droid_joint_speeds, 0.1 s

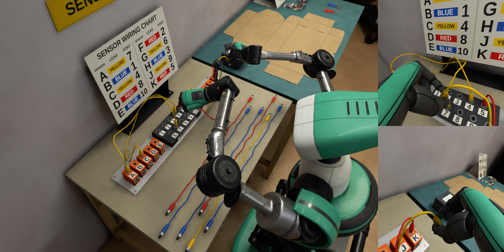R joints 128 58 -88 107 -131 104 -75, 612 -319 1051, 43 -8 -90, 42 -87 27, 2, tips 16 34 124, 16 58 126, 6 45 63, -11 43 56, -22 42 50. L joints 137 20 -99 93 68 -89 124, 630 11 1041, 41 -24 -88, -69 -71 -13, 2, tips 15 -35 125, 16 -59 126, 7 -45 63, -10 -43 56, -22 -42 51. Torso joints 130. Base. Camera 224 624 1805, 34 -53 -78, -83 -55 2

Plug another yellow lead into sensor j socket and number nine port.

[-0.14, -0.07, 0.10, -0.06, -0.04, -0.06, 0.68, 1.00, 0.000, 0.000, 0.000, 0.000, 0.000, 0.000, 0.000, 0.000, 0.000, 0.000, 0.000, 0.000, 0.000, 0.000, 0.000, -0.16, -0.26, 0.07, -0.23, -0.25, 0.05, 0.75, 1.00, 0.000, 0.000, 0.000, 0.000, 0.000, 0.000, 0.000, 0.000, 0.000, 0.000, 0.000, 0.000, 0.000, 0.000, 0.000, 0.000, 0.000, 0.000, 0.00]
